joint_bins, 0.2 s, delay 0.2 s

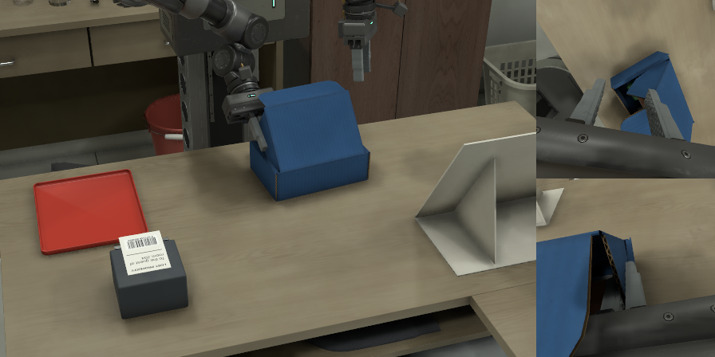R joints 112 4 -124 125 -81 -51 33, 574 -104 97, 84 5 -54, 8 -100 3, 3. L joints 133 14 -120 104 -64 27 48, 529 134 205, 17 2 -99, 77 -63 12, 51. Torso joints 609. Base. Camera 2052 -632 1045, -79 28 -55, 34 94 0

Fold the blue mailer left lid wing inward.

128 128 128 128 128 128 128 11 114 122 134 90 123 162 144 141 128 128 128 128
